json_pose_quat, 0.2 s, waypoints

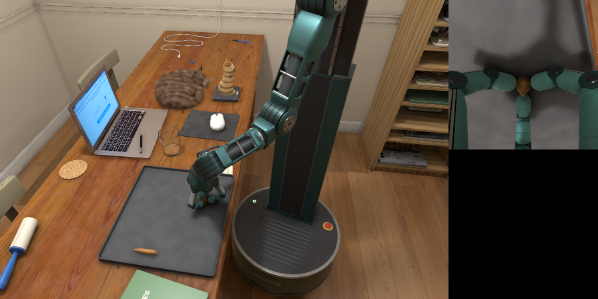R 380 -215 8, 0 -1 -100, 66 75 -1, 22, tips 0 -19 136, 17 10 137, -16 9 136. Base. Camera 946 138 827, -67 -33 -67, -42 91 -2
{"arm": {"position": [0.380, -0.215, 0.008], "rotation": [0.000, 0.351, 0.936, -0.004], "gripper": 0.022, "thumb": [0.000, -0.019, 0.136], "index": [0.017, 0.010, 0.137], "middle": [-0.016, 0.009, 0.136]}, "base": [0.000, 0.000, 0.000]}

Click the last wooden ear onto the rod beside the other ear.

{"arm": {"gripper": 0.000, "thumb": [0.000, -0.012, 0.136], "index": [0.010, 0.006, 0.136], "middle": [-0.010, 0.006, 0.137]}, "base": [0.001, 0.000, 0.001]}
